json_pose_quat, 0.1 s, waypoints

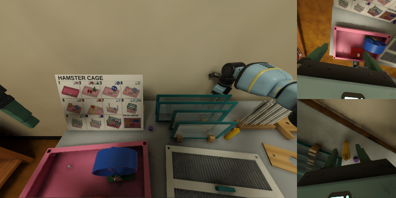R 652 -414 826, 0 0 -100, 64 -77 0, 56. L 330 329 1081, -2 1 -100, -1 -100 -1, 110. Base. Head 0 45. Camera 207 0 1277, 71 0 -71, 0 -100 0
{"right": {"position": [0.652, -0.414, 0.826], "rotation": [0.002, -0.940, -0.340, -0.001], "gripper": 0.056}, "left": {"position": [0.330, 0.329, 1.081], "rotation": [0.006, -1.000, 0.003, 0.008], "gripper": 0.110}, "base": [0.000, 0.000, 0.000], "head": [0.001, 0.787]}

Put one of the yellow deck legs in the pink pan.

{"right": {"position": [0.652, -0.414, 0.827], "rotation": [0.001, -0.942, -0.336, 0.000], "gripper": 0.016}, "left": {"position": [0.331, 0.329, 1.081]}, "base": [-0.001, 0.000, 0.000], "head": [-0.001, 0.787]}
